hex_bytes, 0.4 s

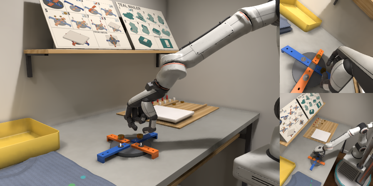R 2 308 855, 1 100 0, -75 0 66, 15, tips 24 41 155, 25 93 157, 9 62 105, -14 57 93, -30 55 85. Base. Camera 358, 0 18 98, 100 0 0

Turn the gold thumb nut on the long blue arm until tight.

80C7F787E800800800E35800800800800800800800800800800800800800800800800800800
